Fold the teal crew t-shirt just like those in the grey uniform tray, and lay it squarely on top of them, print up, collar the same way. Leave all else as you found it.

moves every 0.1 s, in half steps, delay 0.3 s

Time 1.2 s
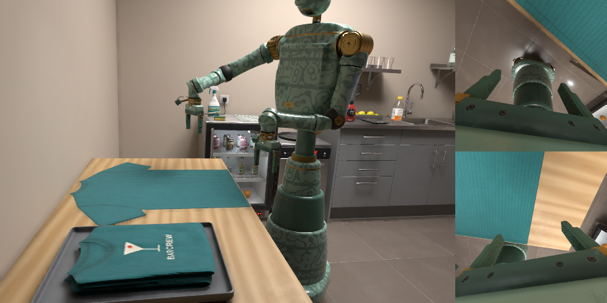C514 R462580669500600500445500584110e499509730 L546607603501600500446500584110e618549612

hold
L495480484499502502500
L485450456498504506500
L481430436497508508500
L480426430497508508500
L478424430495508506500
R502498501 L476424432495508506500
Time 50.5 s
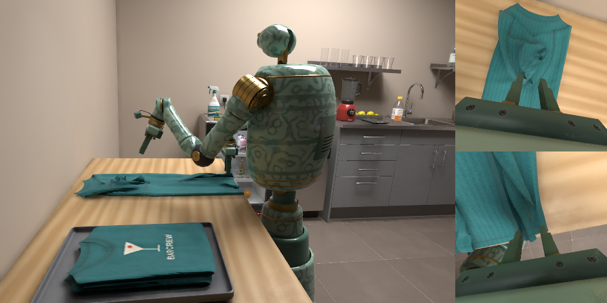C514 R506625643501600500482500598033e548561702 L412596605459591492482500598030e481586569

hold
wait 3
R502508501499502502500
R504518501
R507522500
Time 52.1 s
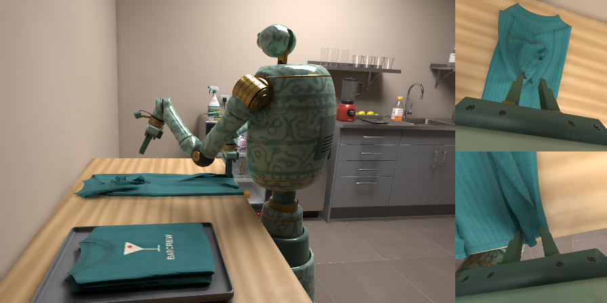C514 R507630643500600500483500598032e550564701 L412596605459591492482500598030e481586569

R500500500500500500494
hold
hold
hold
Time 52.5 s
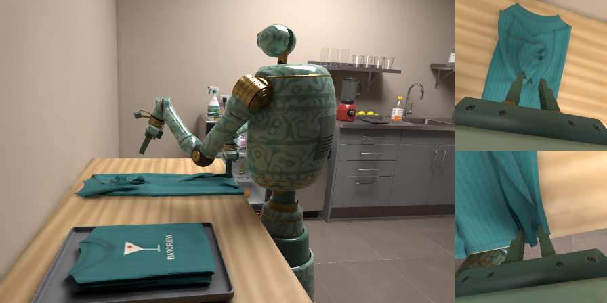C514 R507630643500600500483500598020e550564701 L412596605459591492482500598030e481586569

R502500501500500500493
hold
hold
hold
R501500498500500500494
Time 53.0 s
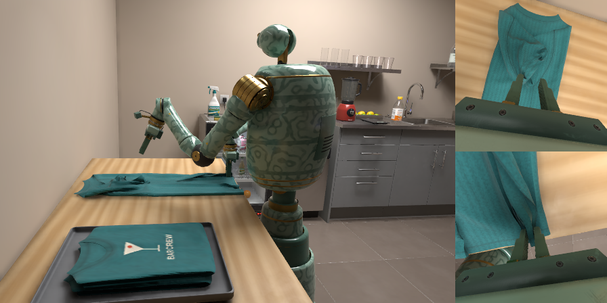C514 R507630643500600500483500598013e550564701 L412596605459591492482500598030e481586569

R500500500500500500494
hold
hold
hold
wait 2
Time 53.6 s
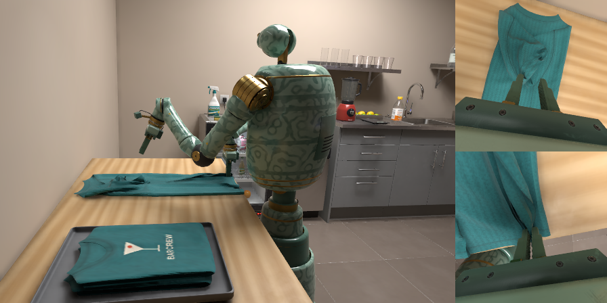C514 R507630643500600500483500598006e550564701 L412596605459591492482500598030e481586569

hold
hold
hold
R501500498
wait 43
R500490503
R499482504
R497472510498500499500
R497466518497500498500
R496462525494500498500
R497462530493500500500
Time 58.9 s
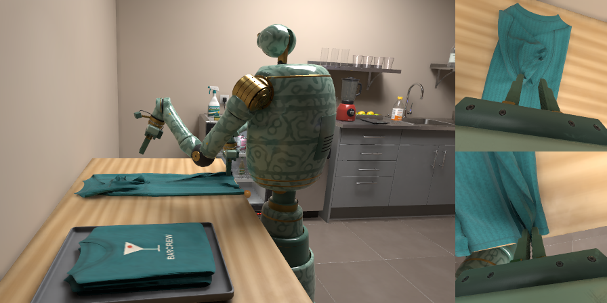C514 R507628644500600499483501598006e550563702 L412596605459591492482500598030e481586569

R493466535491500498500
R494470538491500498500
R494476538491500498500
R495482536
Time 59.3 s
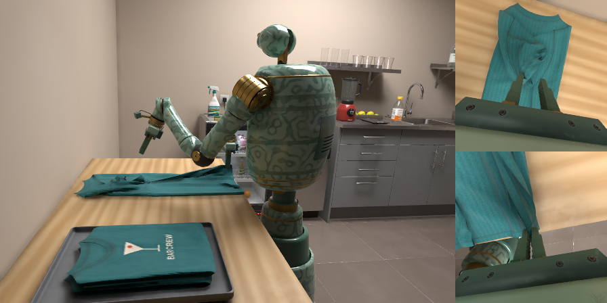C514 R506620649501600495482505598006e552558706 L412596605459591492482500598030e480586569

R495490526
R497496518
hold
R500498503
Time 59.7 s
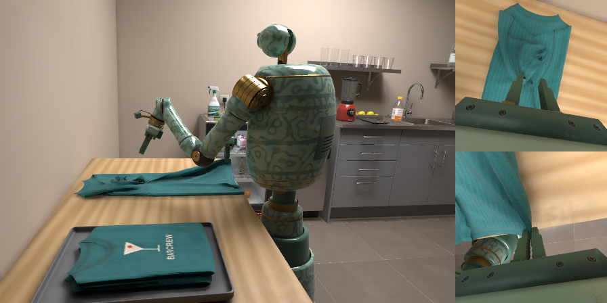C514 R505615657502600490483510598006e557554711 L412596605459591492482500598030e480586569

hold
hold
hold
hold
hold
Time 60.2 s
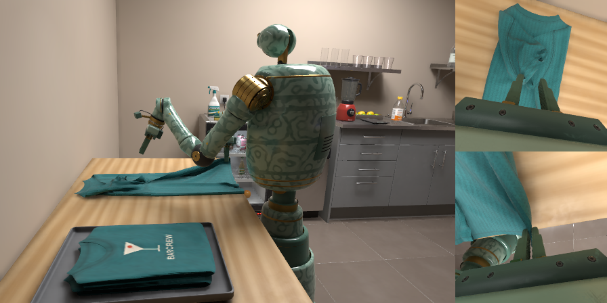C514 R504615658502600490483510598006e557553712 L412596605459591492482500598030e481586569

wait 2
R503498492510500503500
R506496485522500504500
R507498475528500503500
R507500470528500503500
R507506468529500505500e445502463
R508510466529498505500e443504457
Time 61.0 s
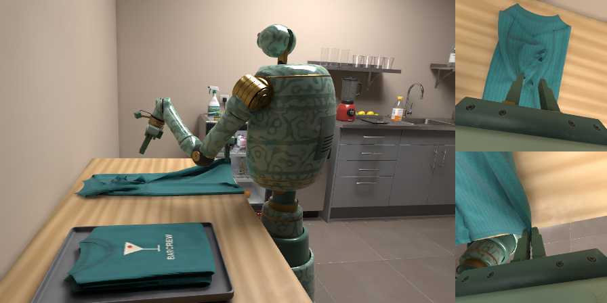C514 R505615657500600497483503598006e554552711 L412596605459591492482500598030e481586569

R508514466529498505500e439502451
R507516470528500506500
R506520472528500506500
R507524475528500503500
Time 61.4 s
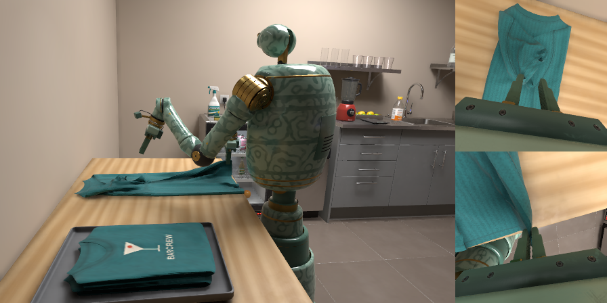C514 R507616651497598518482482597006e543552703 L412596605459591492482500598030e480586569

R507526478528500503500
R507528480528500506500
R506526485528500506500
R506524489528500503500
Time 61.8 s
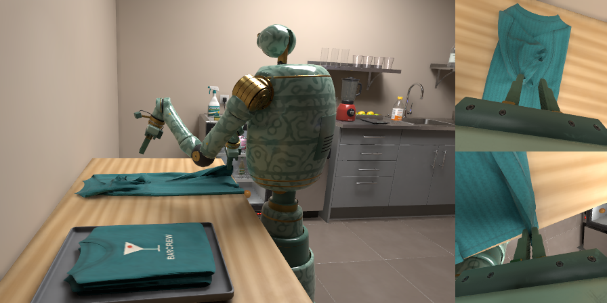C514 R508621645493592538483462591006e531552691 L412596605459591492482500598030e481586569

R503518492528500503500
R502512494526500505500
R501506498516500505500
hold
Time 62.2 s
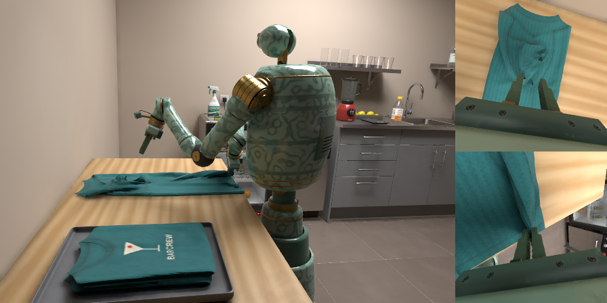C514 R509627642490581558485441580005e521553674 L412596605459591492482500598030e481586569

hold
hold
hold
R501496496497500498510 L505500504498514499500
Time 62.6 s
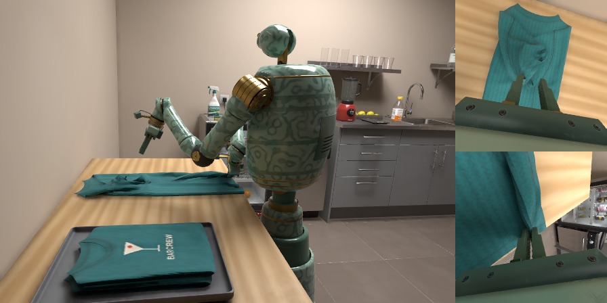C514 R509628641488574566487433573005e519553669 L412596605459591492482500598030e481586569

R502494494491500498518 L510502510494528498500
R502492494481500496500 L512504514492536497500
R502488494472500494500 L514504515492536494500
R499480494465500493500e537508571 L515504516494536495500
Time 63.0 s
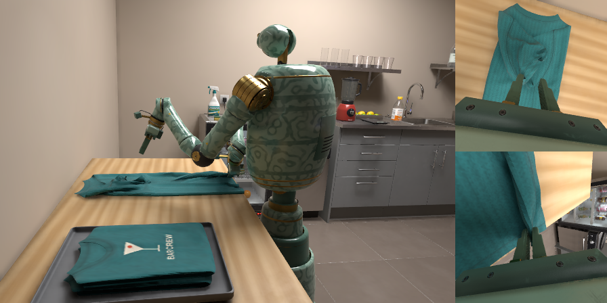C514 R509628641488575565487434574016e519553669 L412596605459591493486501599030e480586569

R498474496464500495500e543508573 L516504519494534495503
R495470496462500494500e545506569 L517506518494534495500
R490468500465498493503e544502564 L517506520494536495500
R486472505475488493500e537500548 L517508520492536497500
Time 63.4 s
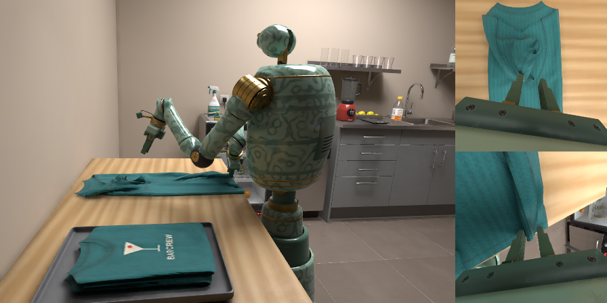C514 R509625640492586550484449585023e524553679 L415597608460592499512506599030e480586567

R484476508485476494500e526500532 L517506520492534497500
R483478510489470494500 L520508520492534494500
R480478513489470494500 L520508523492536494500
R478480516489470494500 L521510526494536495500e490494493
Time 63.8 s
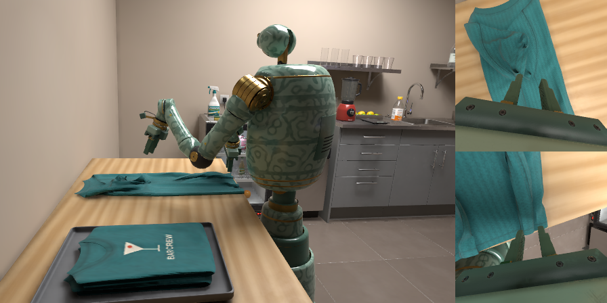C514 R507618640495596527477473593026e534554693 L419599613464593504539511591033e479586564

R476484519490468493503 L522510524494534495503
R473490522490468493500 L520510523494534495500
R474494528491468496500 L520510523494534495500
R473494532491470496500 L522512524494536495500
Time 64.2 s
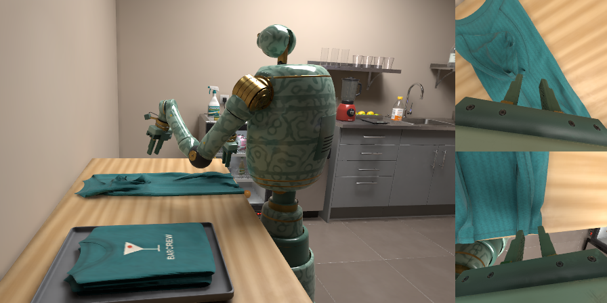C514 R503615642494598519458481589026e537553697 L422600617468595508559513580033e478586564

R472496537489470494503 L522512524494536495500
R471496541490468493500 L521512526494536495500
R471498541490468493500 L519512524492534497500
R470498543491468496500 L522512524492534497500
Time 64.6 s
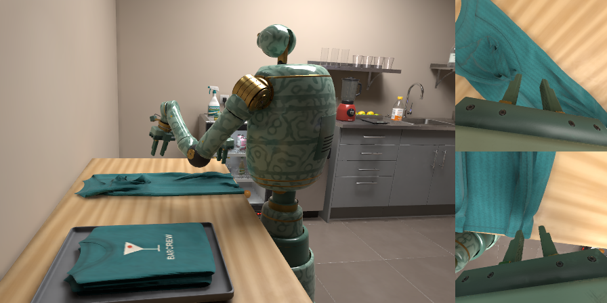C514 R497613648495599510439489578029e542554701 L426603622474596510577515562036e477585564

R469498544491470496503e514508505 L522512524494534495503
R471498545495482496500 L522512524494536495500
R470500543 L520514523492536494500
R470502540500498500500 L519514522494534495500
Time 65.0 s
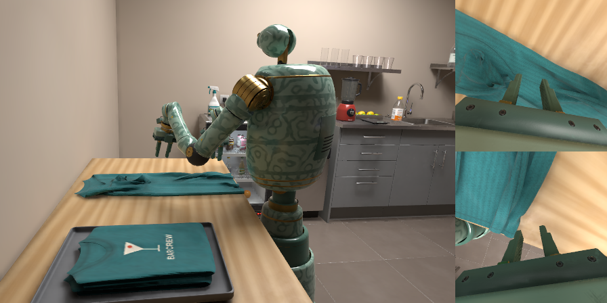C514 R491612656499600502422498563032e545554704 L431606627479597511591515539036e476584565

R470502540500500500503 L519514522494534495500
R471502538 L518514519492536497500
R471504538500500503500 L518512519492536497500
R472506537 L516512519494534495500
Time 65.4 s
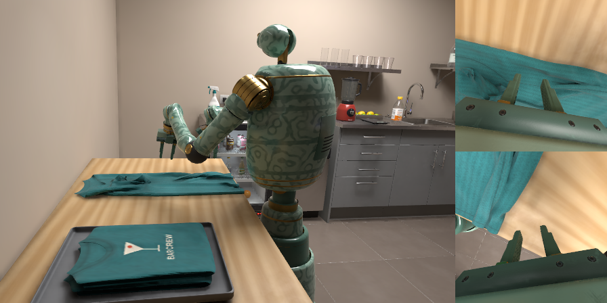C514 R485613665501600500417501556035e546554704 L435609632486598510598513514039e474582568

R473506535 L516512519494534495503
R476506532 L515512516494534495500
R477506530502500501503 L515512516494536495500
R479506527 L514510515494536495500
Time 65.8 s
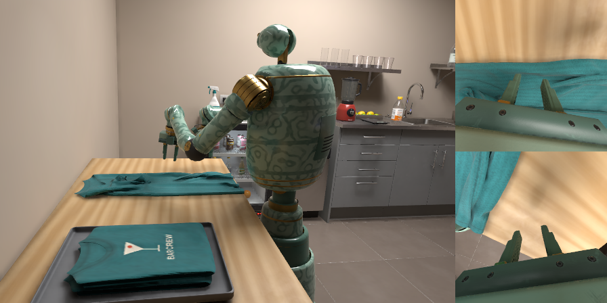C514 R478614674500600499417501556038e544554703 L438611636491599508599510488039e473580570

R481506526 L513510512492536497500
R483506522500500500500 L512508511492534497500
R486504519 L510508510494532495500
R493502512 L505504506495520496500
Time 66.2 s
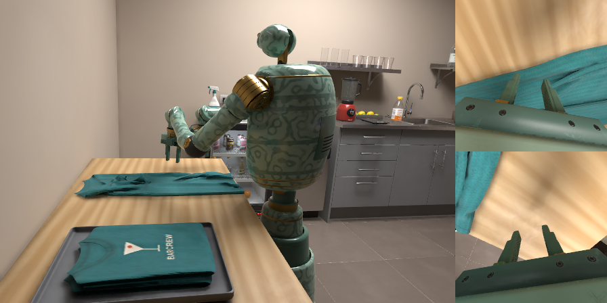C514 R473615680500600500417500556041e542554702 L441614640497600504593505463042e473578574

L502500501
hold
hold
hold
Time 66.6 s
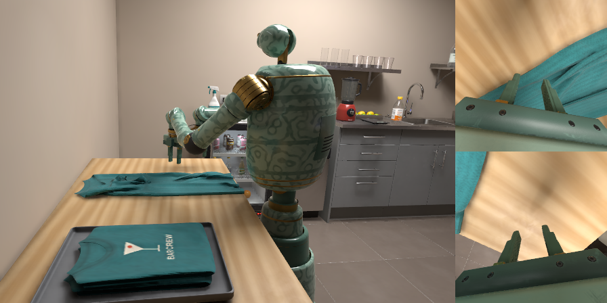C514 R470616684501600499417501556041e541554700 L443616642500600500583500444042e472576577

hold
B499499502
B496496507
B492490514
B488484522
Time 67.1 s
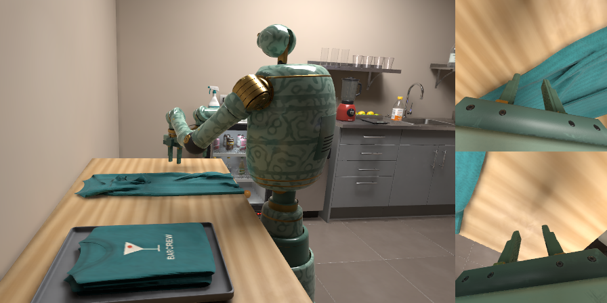C514 R470616684500600500417501556041e541554700 L443616642500600500583500444042e472576577

B484479530
B480475537
B477471543
B474467548
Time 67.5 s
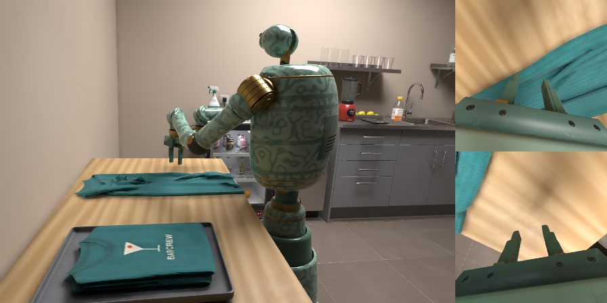C514 R471616682500600500415501553041e541554701 L445616639500600500585500447042e477576575

B472463554
B470459558
B468457561
B467455563
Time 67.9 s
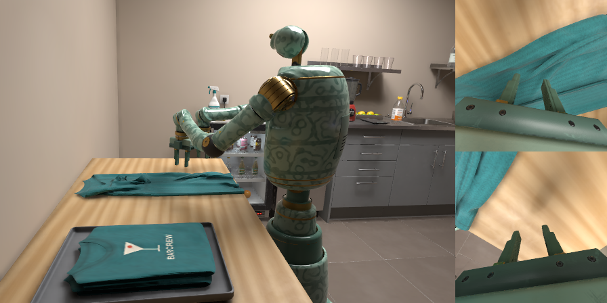C514 R476616673500600500409501541041e542554702 L456616627500600500591500460042e499576568

B466454565
B466454566
B466455565
B467456564
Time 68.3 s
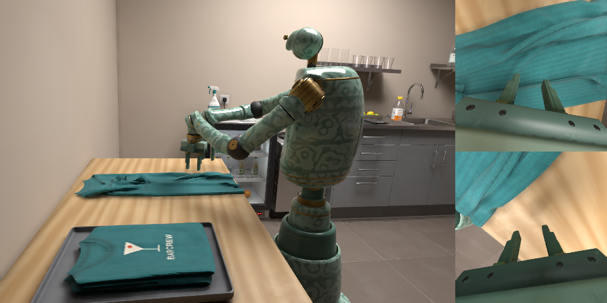C514 R482616665501600500403501526041e543554704 L470616616500600500597500474042e518576565

B468457561
B470460558
B472463553
B475466548
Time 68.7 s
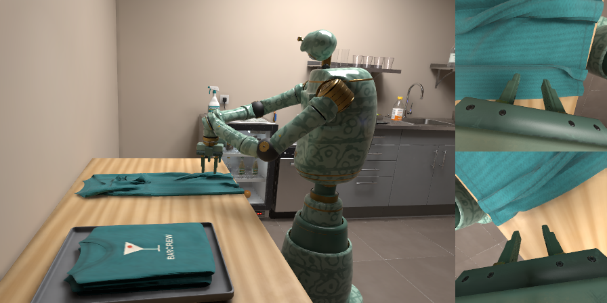C514 R491616656500600500400501507041e544554705 L488616606500600500600500493042e546576564

B477470543
B480475537
B484481529
B489485522
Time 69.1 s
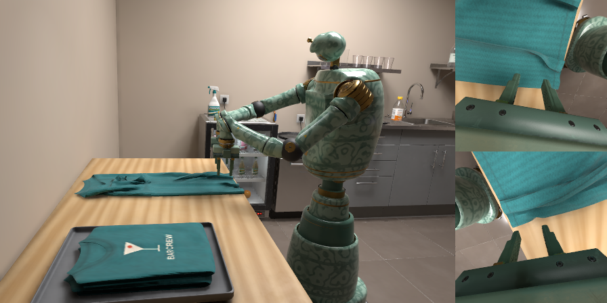C514 R500616651500600500400500492041e544554707 L505616600500600500600500509042e568576568

R498500499 B493490514
hold
hold
hold
